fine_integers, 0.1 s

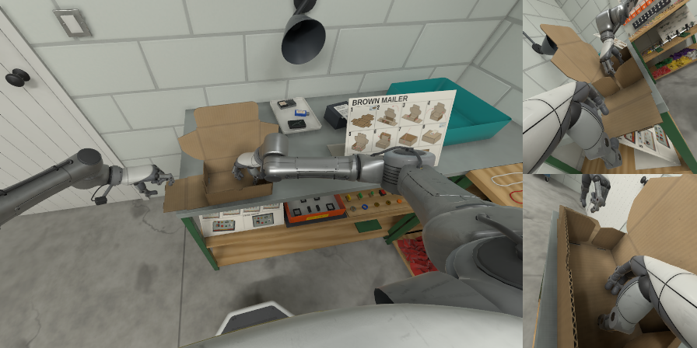R 622 -72 798, 1 -1 -100, 65 76 0, 45, tips 13 17 134, 25 80 134, 7 78 135, -11 45 65. L 636 238 810, 7 -28 -96, -24 93 -29, 30, tips 14 -18 122, 17 -82 124, 6 -47 81, -10 -44 72. Base. Head -13 51. Camera 125 -16 1443, 61 -14 -78, -23 -97 0
62250,-7247,79788,10940,29358,-110,4520,1318,1746,13365,2504,7976,13433,668,7797,13459,-1107,4463,6481,63570,23759,81050,-3807,30489,-4563,2996,1442,-1841,12208,1662,-8181,12354,623,-4733,8073,-1038,-4396,7160,0,0,0,-2281,8899

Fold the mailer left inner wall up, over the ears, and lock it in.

62092,-7520,78133,10925,29389,-77,2994,1323,2371,13356,2511,7899,13462,673,7899,13514,-1106,4461,6490,63663,23625,80689,-3810,30510,-4543,3055,1437,-1786,12444,1663,-8174,12337,622,-4732,8064,-1074,-4402,7228,9,5,-1,-2275,8898
